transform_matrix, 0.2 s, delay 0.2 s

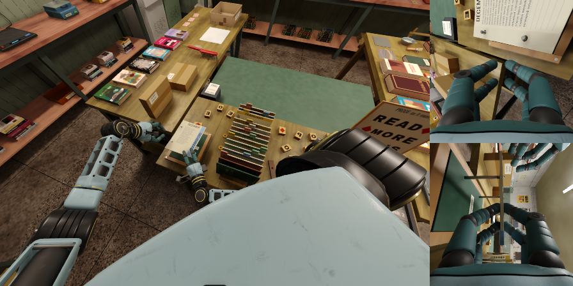R 442 -76 112, 99 -12 -5, 4 -1 100, 0, tips 19 -6 130, 19 8 130, -19 7 130, -19 -7 130. L 596 3 148, 27 -54 -80, -63 52 -57, 11, tips 19 13 131, 19 -14 131, -19 -14 131, -19 14 131. Base. Head -30 60. Camera 111 -33 739, 43 -25 -87, -50 -87 0
right matrix: 0.123 0.045 0.991 0.442 0.992 -0.008 -0.123 -0.076 0.002 0.999 -0.045 0.112; gripper: 0.000; thumb: 0.019 -0.006 0.130; index: 0.019 0.008 0.130; middle: -0.019 0.007 0.130; ring: -0.019 -0.007 0.130
left matrix: -0.727 -0.629 0.273 0.596 -0.657 0.525 -0.541 0.003 0.197 -0.573 -0.795 0.148; gripper: 0.011; thumb: 0.019 0.013 0.131; index: 0.019 -0.014 0.131; middle: -0.019 -0.014 0.131; ring: -0.019 0.014 0.131
base: 0.000 0.000 0.000
head: -0.524 1.047

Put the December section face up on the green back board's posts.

right matrix: 0.123 0.058 0.991 0.442 0.992 -0.012 -0.122 -0.076 0.005 0.998 -0.059 0.109; thumb: 0.019 0.019 0.113; index: 0.019 -0.032 0.095; middle: -0.019 -0.031 0.097; ring: -0.019 0.032 0.097
left matrix: -0.727 -0.629 0.273 0.596 -0.658 0.526 -0.539 0.003 0.196 -0.572 -0.796 0.148; thumb: 0.019 0.014 0.131
